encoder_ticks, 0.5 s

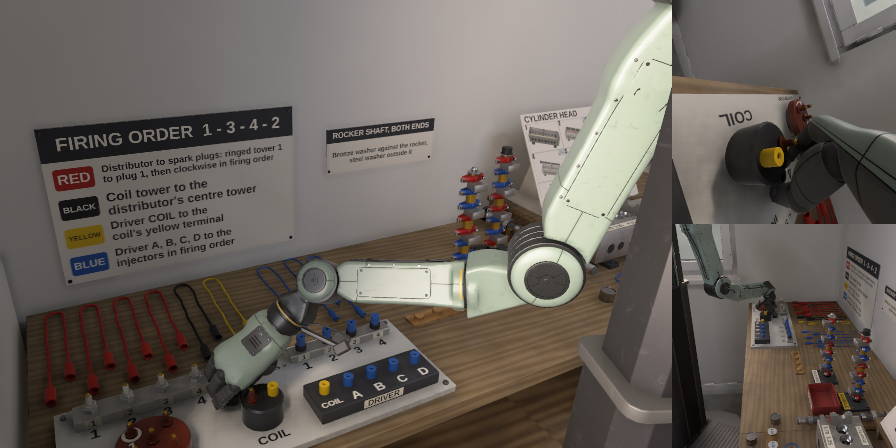R joints -70 9 73 32 -45 -90, 203 558 833, 34 35 -87, -71 70 0, 13, tips 19 34 149, 20 81 150, 8 52 90, -13 48 79. Torso joints 812. Base. Camera -559 438 1501, 91 -6 -41, -6 -100 2
1247,2146,2876,2417,1535,1020,13,19,34,149,20,81,150,8,52,90,-13,48,79,812,0,0,2048

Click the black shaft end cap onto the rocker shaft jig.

1248,2146,2873,2419,1536,1017,0,19,38,149,21,73,150,8,52,90,-13,48,80,812,0,0,2048
